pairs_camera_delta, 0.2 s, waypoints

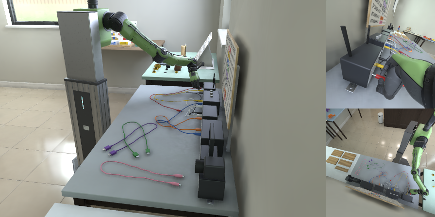R 261 -136 1852, 30 92 25, -19 31 -93, 0, tips 17 36 105, 19 56 107, 7 45 63, -10 43 55. Base. Camera 663, 0 -91 -41

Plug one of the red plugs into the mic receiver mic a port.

position x=+0 y=+0 z=+0 rotation rx=+0.0 ry=+0.0 rz=+0.1 grip=+1 thumb thumb_x=+4 thumb_y=+18 thumb_z=-10 index index_x=+4 index_y=-17 index_z=-12 middle middle_x=+0 middle_y=+0 middle_z=+0 ring ring_x=+0 ring_y=+0 ring_z=+0 | base forward=+0 left=+0 turn_left=+0.0
